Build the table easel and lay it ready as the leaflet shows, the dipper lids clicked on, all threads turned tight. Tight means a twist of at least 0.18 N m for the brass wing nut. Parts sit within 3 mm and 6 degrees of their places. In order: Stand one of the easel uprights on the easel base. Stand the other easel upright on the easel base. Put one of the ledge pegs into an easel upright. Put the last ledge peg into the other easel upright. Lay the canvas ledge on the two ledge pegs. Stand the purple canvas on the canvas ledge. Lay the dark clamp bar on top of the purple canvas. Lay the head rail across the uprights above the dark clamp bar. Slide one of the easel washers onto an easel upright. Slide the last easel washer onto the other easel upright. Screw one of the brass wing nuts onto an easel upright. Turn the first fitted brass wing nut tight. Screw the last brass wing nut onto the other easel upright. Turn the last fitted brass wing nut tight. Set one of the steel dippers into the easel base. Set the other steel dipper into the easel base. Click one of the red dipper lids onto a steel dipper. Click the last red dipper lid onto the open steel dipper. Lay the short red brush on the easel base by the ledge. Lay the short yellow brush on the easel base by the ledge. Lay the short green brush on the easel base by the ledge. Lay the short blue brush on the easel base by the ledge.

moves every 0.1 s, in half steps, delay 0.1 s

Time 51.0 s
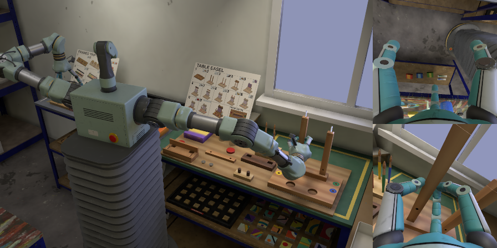C530 R627726600544501590590505456016t500470646i509506643m498507645e548679543 L333693698500600500600500506142t500582647i571459647m429459647e283645649

R497492499
R497492499
R497488499
R497486499
R497486499
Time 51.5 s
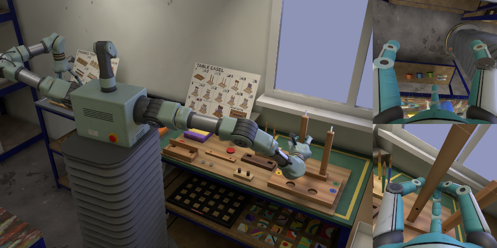C530 R627725600544501590590505456016t500470646i509506643m498507645e548678543 L333693698500600500600500506142t500582647i571459647m429459647e283645649

R496490500
hold
hold
hold
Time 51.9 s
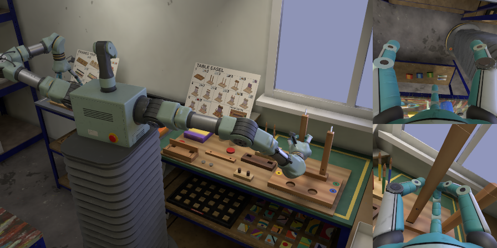C530 R627724600544501590590505456016t500470646i509506643m498507645e548677543 L333693698500600500600500506142t500582647i571459647m429459647e283645649

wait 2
R498498496
R500500496500502500500
R502500495501502502500
R501500497
R499502498
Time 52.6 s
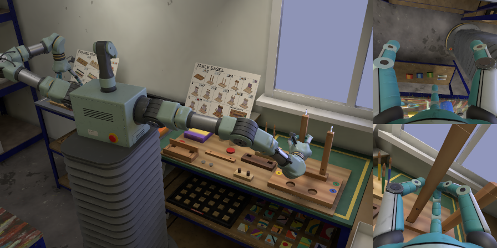C530 R627724599544501590590506456016t500470646i509506643m498507645e548678543 L333693698500600500600500506142t500582647i571459647m429459647e283645649

R497504499
R497506499
R497508499
R497510499
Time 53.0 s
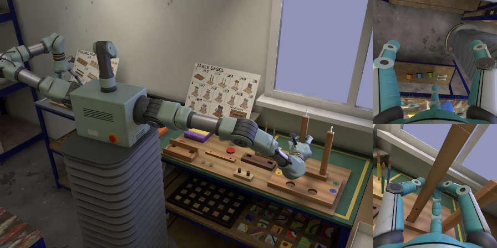C530 R628725599544501590589506456016t500470646i509506643m498506645e549679543 L333693698500600500600500506142t500582647i571459647m429459647e283645649

R499496498
Rm514486488
hold
hold
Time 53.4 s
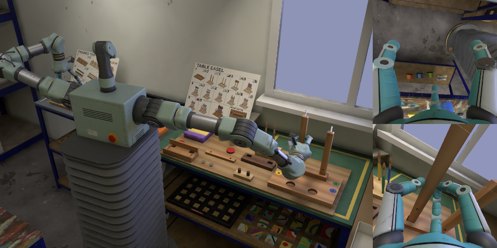C530 R627725599544501590589506456016t500470646i509506643m498506645e548679543 L333694698500600500600500506142t500582647i571459647m429459647e283645649

hold
hold
R497496499
R497494499
R497492499
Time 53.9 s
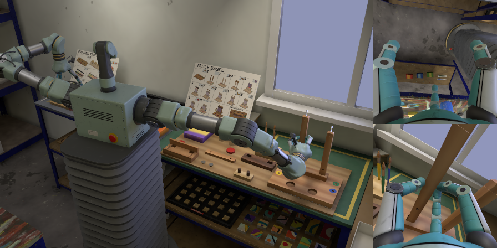C530 R628725599544501590589506456016t500470646i509506643m498507645e548678543 L333693698500600500600500506142t500582647i571459647m429459647e283645649

hold
R497492499
hold
hold
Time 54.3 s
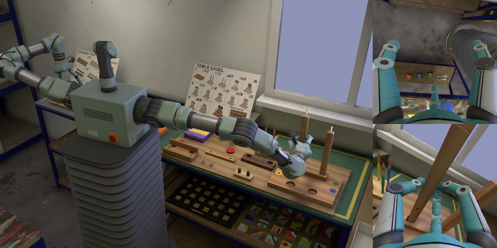C530 R628725599544501590589506456016t500470646i509506643m498507645e548678543 L333693698500600500600500506142t500582647i571459647m429459647e283645649

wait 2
R497496499
R494496501501502502500
R493496504
R493498504
R494500501
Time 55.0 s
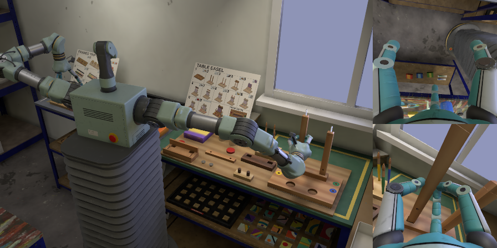C530 R627725600545501589589507455016t500470646i509506643m498507645e548677542 L333693698500600500600500506142t500582647i571459647m429459647e283645649

R496502500
R497506499
R497508499
R499510498
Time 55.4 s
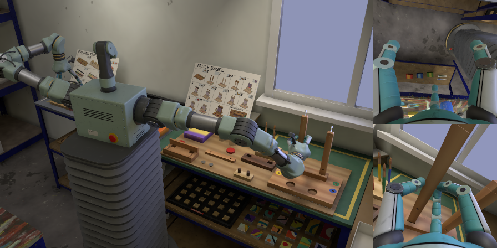C530 R627725600545501589589507455016t500470646i509506643m498507645e548678543 L333693698500600500600500506142t500582647i571459647m429459647e283645649

R497496499
hold
hold
hold
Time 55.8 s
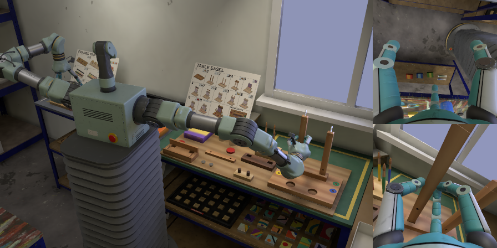C530 R627725600545501589589507455016t500470646i509506643m499506645e548678543 L333693698500600500600500506142t500582647i571459647m429459647e283645649

hold
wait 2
R497494499
R499492498
hold
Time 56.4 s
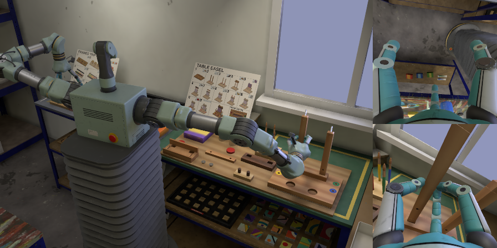C530 R627725600545501589589507455016t500470646i509506643m498507645e548677543 L333693698500600500600500506142t500582647i571459647m429459647e283645649

R499492498
hold
hold
hold
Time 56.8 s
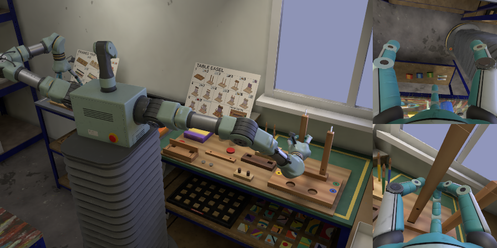C530 R627725600545501589589507455016t500470646i509506643m498507645e548677542 L333693698500600500600500506142t500582647i571459647m429459647e283645649

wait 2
R499496498501502502500
R502498499
R500500500
R499504498
R497508499
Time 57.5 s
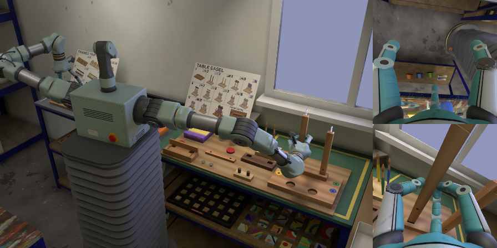C530 R627725600546501589589508454016t500470646i509506643m498507645e548677543 L333693698500600500600500506142t500582647i571459647m429459647e283645649

R497510499
R497510499
R497506499
hold
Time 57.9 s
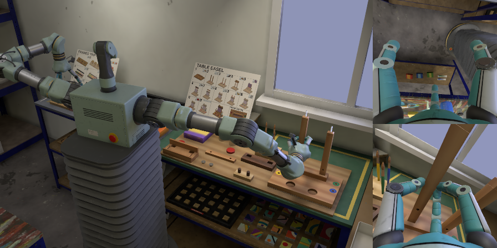C530 R627727600546501589589508454016t500470646i509506643m499507645e549679543 L333693698500600500600500506142t500582647i571459647m429459647e283645649

hold
hold
R497502499
R497508499
R497518499
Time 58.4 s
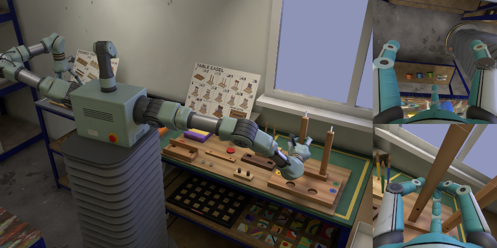C530 R627728600546501589589508454016t500470646i509506643m499507645e549680544 L333693698500600500600500506142t500582647i571459647m429459647e283645649

R499526498
R497532499
R497534499
R497530499
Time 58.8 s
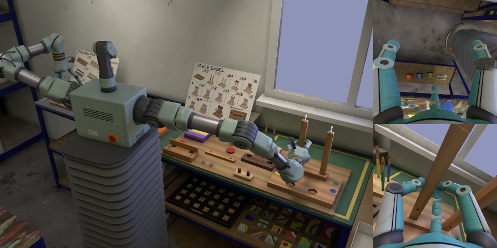C530 R627732600546501589589508454016t500470646i509506643m499507645e549684546 L333693698500600500600500506142t500582647i571459647m429459647e283645649

R497526499
R497516499
R499508498
R499502498
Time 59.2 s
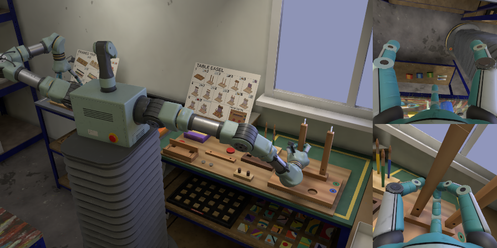C530 R627737600546501589589508454016t500470646i509506643m499507645e550687548 L333693698500600500600500506142t500582647i571459647m429459647e283645649

Rt500514495i490494494m511490491
Rt500505498i497498498m504496497
Rt500499500i501500500m499500500
Rt500498500i502501500m498501500
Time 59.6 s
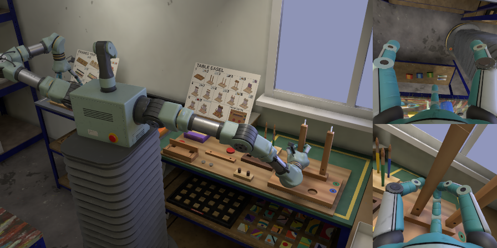C530 R627737600546501589589508454018t500468646i511507644m498507645e550688548 L333693698500600500600500506142t500582647i571459647m429459647e283645649

Rt500497500i502501500m497501500
Rt500497500i503502500m496502500
Rt500495500i510505502m486505501
Rt500498500i511506502m481507501
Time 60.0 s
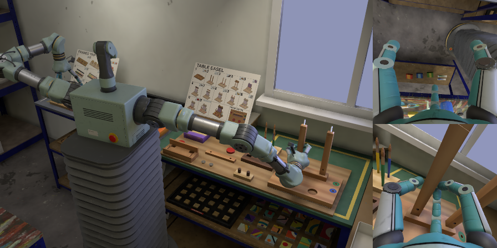C530 R627737600546501589589508454028t500464647i515509644m492510645e550688548 L333693698500600500600500506142t500582647i571459647m429459647e283645649

R497496499t500501500i509505502m484505501
Rt500505500m490503501
Rt500506500i503501501
Rt500506500
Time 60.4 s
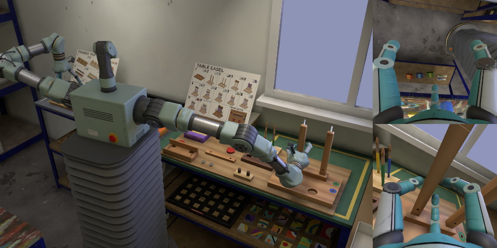C530 R627737600546501589589508454043t500467647i524514646m476515646e550688548 L333693698500600500600500506142t500582647i571459647m429459647e283645649

Rm499500500
Rt500503500
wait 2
Rt500503499
hold
R501498497
Rt500503499
hold
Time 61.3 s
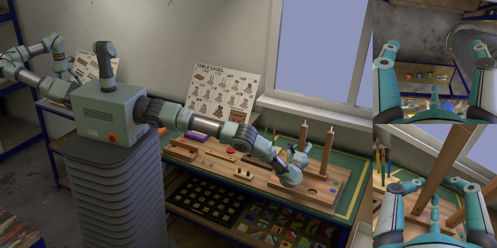C530 R627737600546501589589508454042t500470647i525514646m475515647e550688548 L333693698500600500600500506142t500582647i571459647m429459647e283645649

Rt500504499
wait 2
R495498491
R493498483t500505499
R488498473
R485496463501502502500t500505498
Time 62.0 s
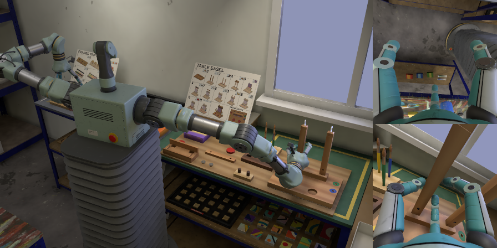C530 R626737599546501589589508454042t500470647i525514646m475515647e550687548 L333693698500600500600500506142t500582647i571459647m429459647e283645649

R484494457503504505500
R486492453507508512500t500501499i497499500m503498500
R495490460512512523500t500502500i495498499m505497499
R505486463518520534500t500501501i498499500m502498500
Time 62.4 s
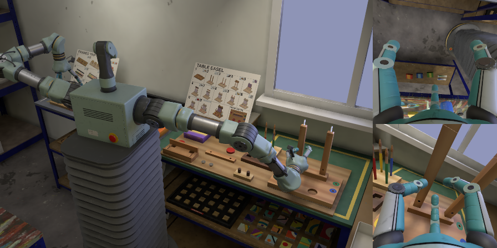C530 R625737591549501587586515451035t500475645i522513646m478513646e549684545 L333693697500600500600500506142t500582647i571459647m429459647e283645649

R515482469522526542500t500503500i495497498m505497498
R524480472527532551500t500509497i488493495m512493495
R525480471532534556500t500499501i501500501m499501501
R525482471533534557500
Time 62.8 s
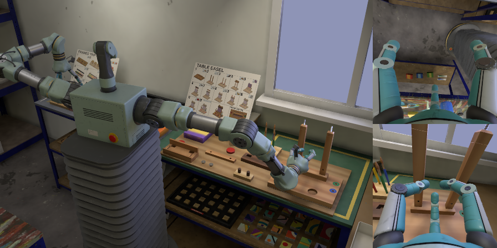C530 R629734586562504578570543443020t500480645i515509644m485509644e548677542 L333693698500600500600500506142t500582647i571459647m429459647e283645649

R521486471534534559500
R519490472534536559500i503502501
R512496471534536559500
R507500471534536559500
